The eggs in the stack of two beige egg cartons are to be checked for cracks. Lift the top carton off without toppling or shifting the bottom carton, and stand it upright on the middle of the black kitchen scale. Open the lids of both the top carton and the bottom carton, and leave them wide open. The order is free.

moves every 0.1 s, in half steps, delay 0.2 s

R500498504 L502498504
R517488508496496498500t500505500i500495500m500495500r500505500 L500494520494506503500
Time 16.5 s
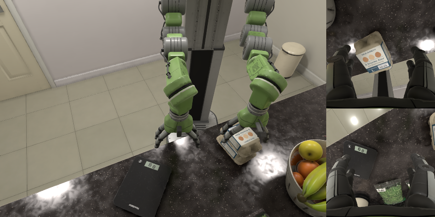C548 R509665361500600500600500499126t518426647i518574647m482574647r482426647e510618437 L571665365500600500400500501126t518574647i518426647m482426647r482574647e590620439

R542470514490490497500 L499488548487514505500
R568452519484486498500t500502500i500499500m500499500r500501500 L499482581481522506500
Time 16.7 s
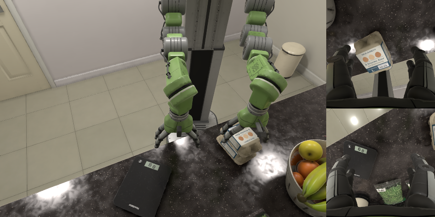C548 R509665361500600500600500499126t518426647i518574647m482574647r482426647e510618437 L571665365500600500400500501126t518574647i518426647m482426647r482574647e590620439

R585438525482486498500t500509502i500487503m500487503r500513503 L500476599479524508500
R593436526483484496500t500501500i500499500m500499500r500501500 L499474607479524508500
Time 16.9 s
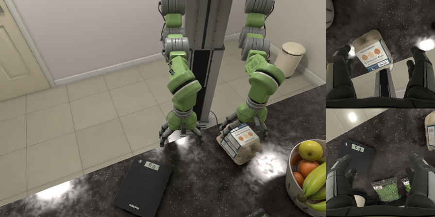C548 R514662362502600496600499504122t518431647i518569647m482569647r482431647e511619439 L570664370497600494400498507126t518574647i518426647m482426647r482574647e591624444

R595436524483484496500t500507502i500488503m500488503r500512503 L497476605479524508500
R595438520483484496500t500497499i500503499m500503499r500497499 L495476601481524508500
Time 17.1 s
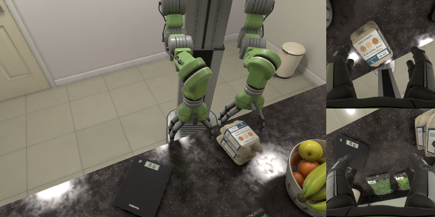C548 R523655364503599489600498509115t518434648i518565648m482565648r482435648e515620443 L570661381494599486401496516126t518574647i518426647m482426647r482574647e593630455

R594438518483484496500t500497499i500505498m500505498r500495498 L494478599481524508500
R592438518483484496500 L495478601481524506500
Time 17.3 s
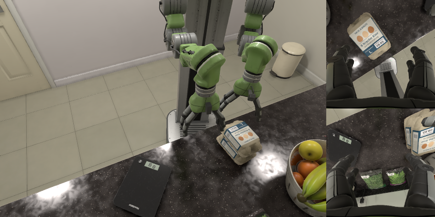C548 R533648366505598483599498515111t518435648i518562649m482562649r482438649e519620445 L570658391489597478403495524126t518574647i518426647m482426647r482574647e595635466

R593436522483486496500 L495478603481524506500
R593434522483486496500 L495476603481524508500
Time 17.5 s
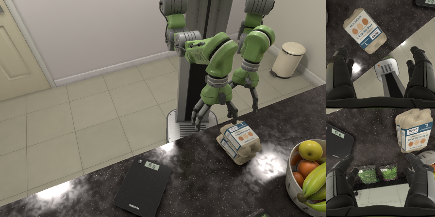C548 R543642368507597478598498521117t518432647i518566648m482566648r482434648e523619447 L569656401484595472406494533126t518574647i518426647m482426647r482574647e598639476

R593434522483484496500 L495478603481524508500
R591438521483484496500 L496480599481524508500
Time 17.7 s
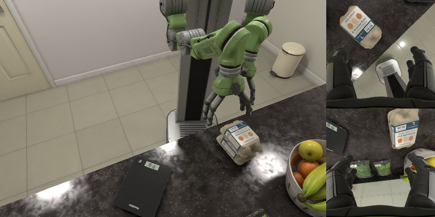C548 R553636369509596473597498525121t518431647i518569647m482569647r482431647e527618449 L568653411480592466409495541126t518574647i518426647m482426647r482574647e600645485

R589440521483484496500 L496480593481526506500
R576448518483484496500 L496484577483526506500
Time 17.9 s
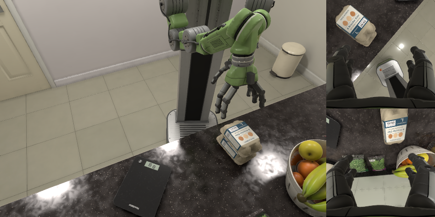C548 R562629371512594468595498531122t518431647i518569647m482569647r482431646e532616450 L568651421474588461413496549126t518574647i518426647m482426647r482574647e603650493

R558458516483484494500 L496490559483524508500
R535474510487488495500e511500511 L496496537487518505500
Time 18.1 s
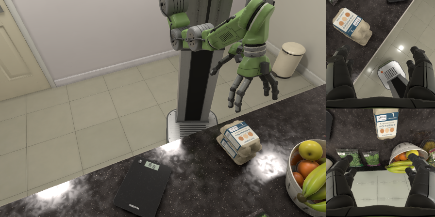C548 R572623373515592463593499536122t518431647i518569646m482569646r482431646e536614451 L568649430468584457418498557126t518574647i518426647m482426647r482574647e605654501

R513488505 L496498517492510503500
R500496502
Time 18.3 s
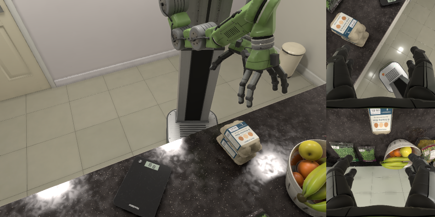C548 R577619374519589459591500541122t518431647i518569646m482569646r482431646e539614452 L568648435462581454422499563126t518574647i518426647m482426647r482574647e607657506

hold
hold
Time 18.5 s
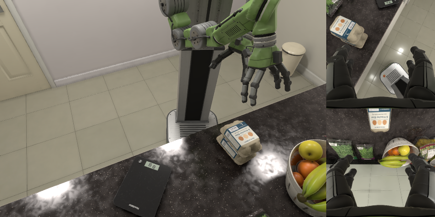C548 R578619374520589458590500543122t518431647i518569646m482569646r482431646e540613453 L567647436461579453424500565126t518574647i518426647m482426647r482574647e608659508

hold
R498498504498500500500
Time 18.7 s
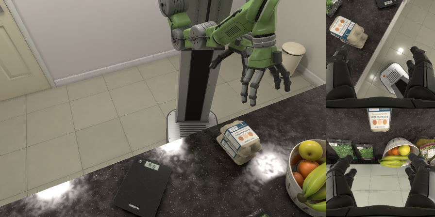C548 R578619374520589458590500543122t518431647i518569646m482569646r482431646e540613453 L567648435461580454424500565126t518574647i518426647m482426647r482574647e608659508

R499496506 L499498508
hold
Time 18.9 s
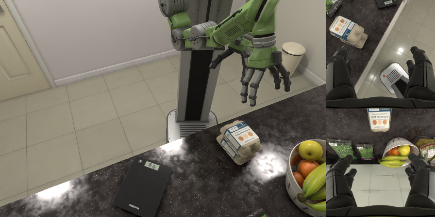C548 R578619374520589458590500543122t518431647i518569646m482569646r482431646e540613453 L567648435461580454424500565126t518574647i518426647m482426647r482574647e608659508

hold
hold
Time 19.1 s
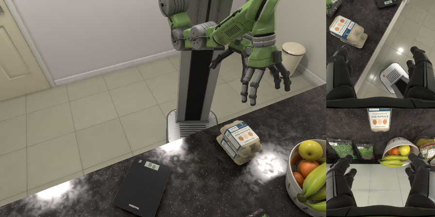C548 R578618375520588457590500543122t518431647i518569646m482569646r482431646e540613453 L567647436461580454424500565126t518574647i518426647m482426647r482574647e608659508

R496500502
R496506502 L498506502
R498514504e500516500 L498516502e500516500
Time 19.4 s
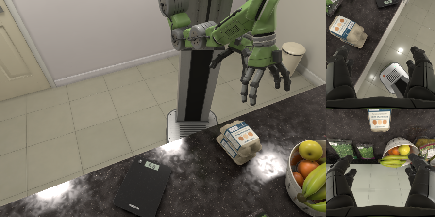C548 R578618375520588457590500543122t518431647i518569646m482569646r482431646e540613454 L567647436461580454424500565126t518574647i518426647m482426647r482574647e608659508

R498528504e500528498 L498528502e500528500
R498540504e500540500 L498540502e500538500
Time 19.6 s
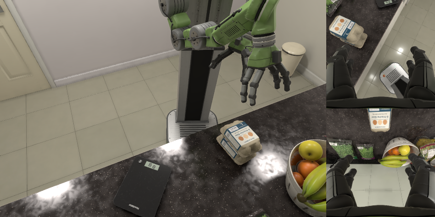C548 R578619374520588457590500543122t518431647i518569646m482569646r482431646e539614454 L567648436461580454424500565126t518574647i518426647m482426647r482574647e608659508

R498548502e500548500 L498550502e500548500
R498548502e500548498 L498550502e500550500
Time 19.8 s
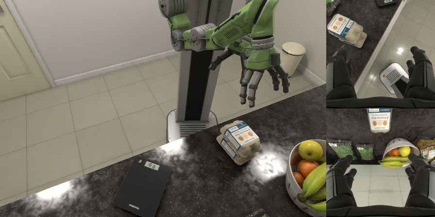C548 R578622375520588458590500543122t518431647i518569646m482569646r482431646e539617454 L567651436461580454424500565126t518574647i518426647m482426647r482574647e608662508

R498546502e500548498 L498546502e500548498
R498544502e500546498 L498544502e500544498
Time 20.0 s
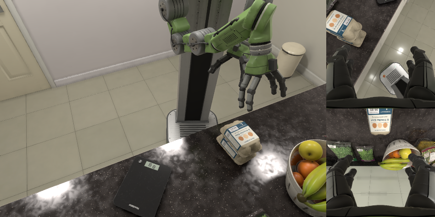C548 R578627375520588457590500543122t518431647i518569646m482569646r482431646e539622454 L567656436461580454424500565126t518574647i518426647m482426647r482574647e608667509

R498544502e500544498 L498544504e500544498
R498542502e500542498 L498544504e500544498
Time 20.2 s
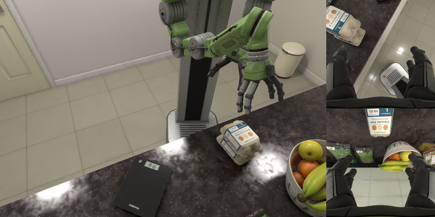C548 R578632375520588457590500543122t518431647i518569646m482569646r482431646e539627454 L567661436461580454424500565126t518574647i518426647m482426647r482574647e608672509

R498542502e500544498 L498544502e500544498
R498542502e500544498 L498544502e500544498
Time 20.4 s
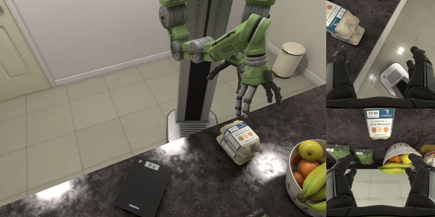C548 R578637375520588458590500543122t518431647i518569646m482569646r482431646e539631454 L567666436461580454424500565126t518574647i518426647m482426647r482574647e609677509

R500544502e500544498 L500544502e500544498
R500542504e500544498 L500542502e500544498
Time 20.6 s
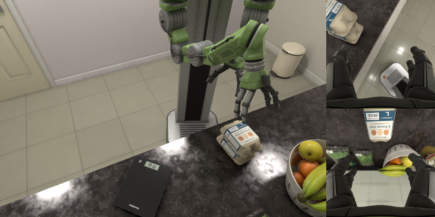C548 R578641375520588457590500543122t518431647i518569646m482569646r482431646e539636454 L567670436461580454424500565126t518574647i518426647m482426647r482574647e609681509

R498540504e500544498 L498540502e500542498
R498542502e500544498 L498542502e500542498
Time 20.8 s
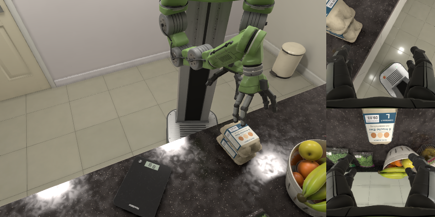C548 R578646374520588457590500543122t518431647i518569646m482569646r482431646e539640454 L567675436461580454424500565126t518574647i518426647m482426647r482574647e609686509

R498544502e500544498 L498544502e500544498
R498542502e500542498 L498542502e500544498
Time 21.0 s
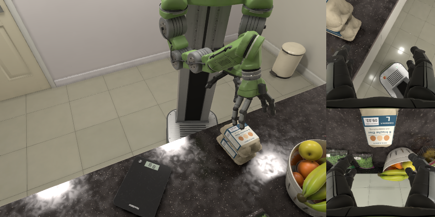C548 R578650375520588457590500543122t518431647i518569646m482569646r482431646e539645454 L567679436461580454424500565126t518574647i518426647m482426647r482574647e608690509

R498540502e500540498 L498540502e500542498
R498536502e500538498 L498536502e500538498
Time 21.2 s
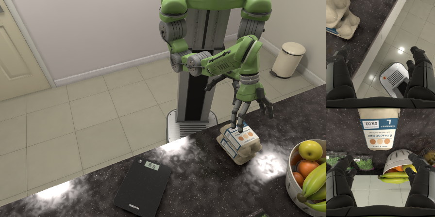C548 R578655375520588458590500543122t518431647i518569646m482569646r482431646e539650454 L567684436461580454424500565126t518574647i518426647m482426647r482574647e609695509

R498528504e502532498 L500530502e498532496
R498516504e502522496 L500518502e497522494
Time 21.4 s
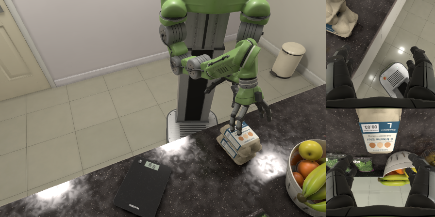C548 R578660375520588458590500543122t518431647i518569646m482569646r482431646e539656454 L567689436461580454424500565126t518574647i518426647m482426647r482574647e608701509

Re500508498
hold
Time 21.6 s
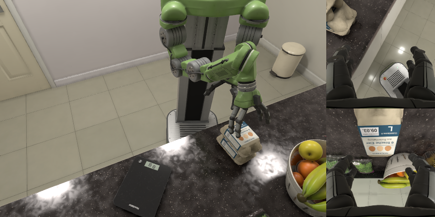C548 R578663375520588457590500543122t518431647i518569646m482569646r482431646e539657454 L567692436461580454424500565126t518574647i518426647m482426647r482574647e608703508

Re500500498 Le498500498
R498500502
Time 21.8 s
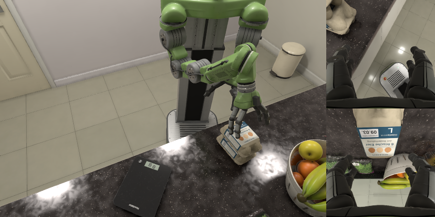C548 R578663375520588458590500543122t518431647i518569646m482569646r482431646e540658454 L567692436461580454424500565126t518574647i518426647m482426647r482574647e608704508

hold
R498510500t500501500i500498500m500498500r500502500
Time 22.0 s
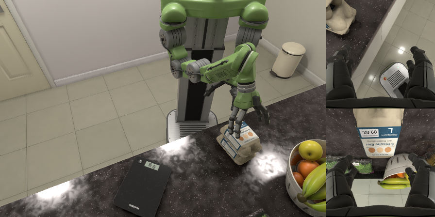C548 R578663375520588458590500543122t518431647i518569646m482569646r482431646e540658454 L567692436461580454424500565126t518574647i518426647m482426647r482574647e608704508

R500538496
R499564494500502498500t500501500
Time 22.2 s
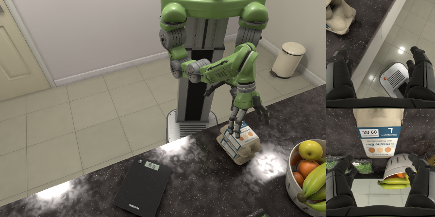C548 R578663375520588457590500543122t518431647i518569646m482569646r482431646e540658453 L567692436461580454424500565126t518574647i518426647m482426647r482574647e608704508

R500580496t500507501i500491502m500491502r500509502
R498578500t500502500i500499500m500499500r500501500
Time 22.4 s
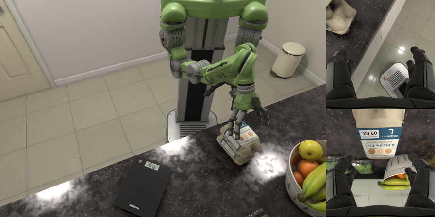C548 R578666374520588457590500543119t518432647i518567647m482567647r482433647e539661453 L567692436461580454424500565126t518574647i518426647m482426647r482574647e608704508

R498566502t500505501i500492502m500492502r500508502
R500550504t500498499i500502499m500502499r500498499
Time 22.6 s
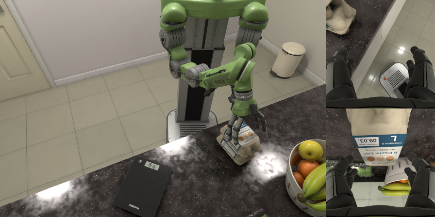C548 R578674373520588457591500542116t518433647i518566647m482566647r482434647e539667454 L567692436461580454424500565126t518574647i518426647m482426647r482574647e608704508

R500528504t500499500i500499500m500499500r500501500
R500514502t500506501i500490501m500491501r500509501
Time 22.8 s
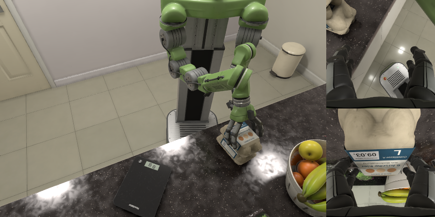C548 R578682373520588457591500542111t518436647i518563647m482563647r482437647e538673455 L567692436461580454424500565126t518574647i518426647m482426647r482574647e608704508

Rt500515502i500478502m500478502r500522502
Rt500501500i500501500m500501500r500499500
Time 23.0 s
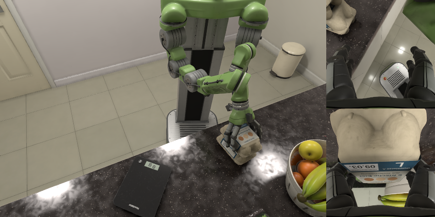C548 R578685374520588457591500542111t518435647i518563647m482563647r482437647e538676456 L567692436461580454424500565126t518574647i518426647m482426647r482574647e608704508

Rt500499499i500503499m500502499r500497499
Rt500506500i500492500m500492500r500508500
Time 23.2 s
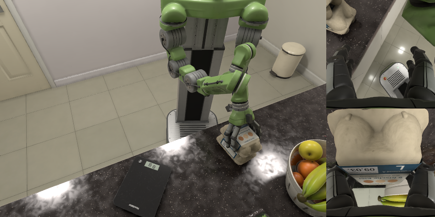C548 R578686373520588457591500542101t518440648i518557648m482558648r482442648e538676456 L567692436461580454424500565126t518574647i518426647m482426647r482574647e608704508

Rt500515501i500479501m500479501r500520501
R498498502t500518501i500474500m500474500r500526500
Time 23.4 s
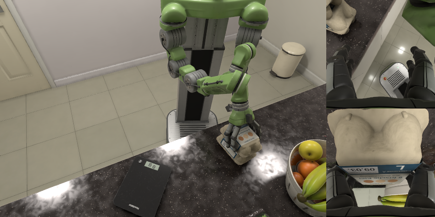C548 R578686373520588457591500542105t518438647i518559648m482560648r482441648e538676456 L567692436461580454424500565126t518574647i518426647m482426647r482574647e608704508

Rm500475501r500524501
R498492502m500475501
R498484502
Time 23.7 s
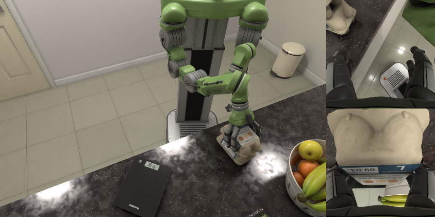C548 R578686373520588457591500542099t518441647i518556648m482558647r482443648e538676456 L567692436461580454424500565126t518574647i518426647m482426647r482574647e608704508

R498470502
R498458504
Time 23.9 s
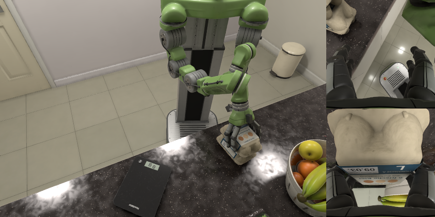C548 R578686373520588457591500542099t518441647i518556647m482558647r482443648e538676456 L567693436461580454424500565126t518574647i518426647m482426647r482574647e608704508

R498462504
R498476504
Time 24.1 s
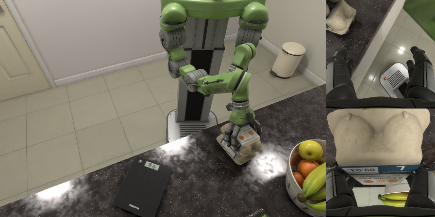C548 R578683373520588457591500542099t518441647i518556647m482558647r482443648e538675456 L567693436461580454424500565126t518574647i518426647m482426647r482574647e608704508

hold
hold
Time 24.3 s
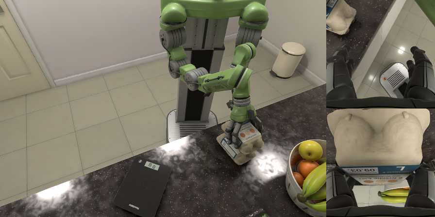C548 R578680373520588457591500542099t518441647i518556647m482558647r482443648e539672455 L567692436461580454424500565126t518574647i518426647m482426647r482574647e608704508

hold
R498496504
R492496501 L496494500
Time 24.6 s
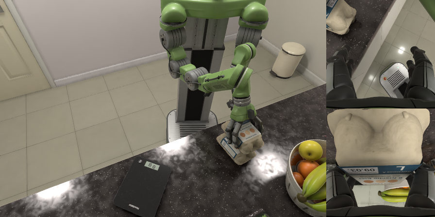C548 R578679373520588457591500542099t518441647i518556647m482558647r482443648e539672455 L567693436461580454424500565126t518574647i518426647m482426647r482574647e608704508

R475496495500506500500 L493484493500498500500
R452494487500516500500 L490474481500496500500
R433494479502526500500 L486466467500496500500
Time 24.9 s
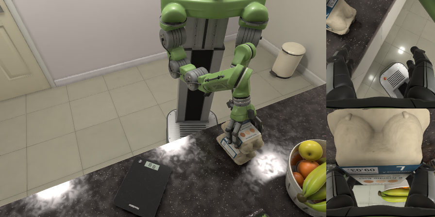C548 R578679373520588457591500542099t518441647i518556647m482558647r482443648e538672455 L567692436461580454424500565126t518574647i518426647m482426647r482574647e608704508

R419494472502532500500 L483464454500496500500
R408494468500536502500 L479462438500496500500
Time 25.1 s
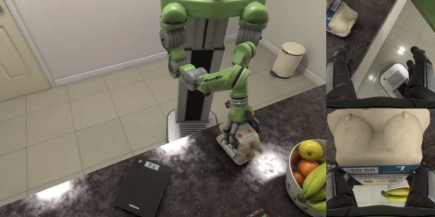C548 R574679372518588456593500537099t518441647i518556647m482558647r482443648e537672454 L566690434461580454423500564126t518574647i518426647m482426647r482574647e607702505

R400494466500536502500 L474468422498496500500
R396496465500536500500 L468478411498496500500
